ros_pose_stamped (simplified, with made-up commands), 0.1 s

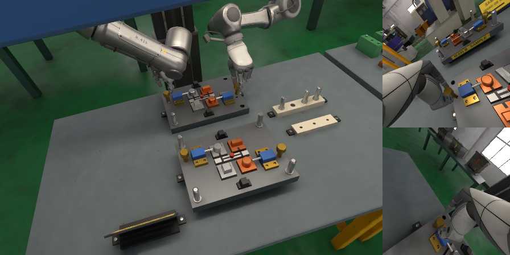R 357 -136 106, 0 0 -100, -88 -47 0, 28, tips 14 20 134, 16 82 135, 7 47 80, -11 43 71. L 434 128 90, 0 0 -100, -99 -13 0, 9, tips 16 -32 134, 17 -66 135, 7 -49 68, -11 -47 60. Base. Camera 1077 -161 643, -67 9 -74, 26 96 -11
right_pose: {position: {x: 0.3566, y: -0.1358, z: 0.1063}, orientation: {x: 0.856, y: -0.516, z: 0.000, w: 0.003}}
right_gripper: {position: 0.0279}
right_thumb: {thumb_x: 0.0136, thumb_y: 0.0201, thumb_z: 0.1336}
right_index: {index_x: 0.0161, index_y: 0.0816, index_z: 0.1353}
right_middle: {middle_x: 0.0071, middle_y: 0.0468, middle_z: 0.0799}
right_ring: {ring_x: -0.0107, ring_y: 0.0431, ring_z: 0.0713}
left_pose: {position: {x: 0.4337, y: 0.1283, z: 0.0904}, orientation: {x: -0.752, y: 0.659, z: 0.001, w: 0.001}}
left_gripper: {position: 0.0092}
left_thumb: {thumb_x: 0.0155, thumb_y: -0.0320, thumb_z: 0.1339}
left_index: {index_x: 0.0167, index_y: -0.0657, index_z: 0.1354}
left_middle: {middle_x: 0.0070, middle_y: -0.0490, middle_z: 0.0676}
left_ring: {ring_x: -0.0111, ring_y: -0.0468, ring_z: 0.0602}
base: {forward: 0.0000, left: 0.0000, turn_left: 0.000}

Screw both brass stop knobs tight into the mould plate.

right_pose: {position: {x: 0.3562, y: -0.1363, z: 0.1055}, orientation: {x: 0.856, y: -0.517, z: 0.000, w: 0.003}}
right_gripper: {position: 0.0278}
right_thumb: {thumb_x: 0.0136, thumb_y: 0.0211, thumb_z: 0.1337}
right_index: {index_x: 0.0160, index_y: 0.0801, index_z: 0.1353}
right_middle: {middle_x: 0.0071, middle_y: 0.0469, middle_z: 0.0801}
right_ring: {ring_x: -0.0108, ring_y: 0.0436, ring_z: 0.0706}
left_pose: {position: {x: 0.4336, y: 0.1277, z: 0.0910}, orientation: {x: -0.752, y: 0.659, z: 0.001, w: 0.000}}
left_gripper: {position: 0.0000}
left_thumb: {thumb_x: 0.0185, thumb_y: -0.0651, thumb_z: 0.1200}
left_index: {index_x: 0.0237, index_y: -0.0328, index_z: 0.1195}
left_middle: {middle_x: 0.0069, middle_y: -0.0482, middle_z: 0.0682}
left_ring: {ring_x: -0.0110, ring_y: -0.0468, ring_z: 0.0602}
base: {forward: 0.0001, left: -0.0001, turn_left: 0.000}
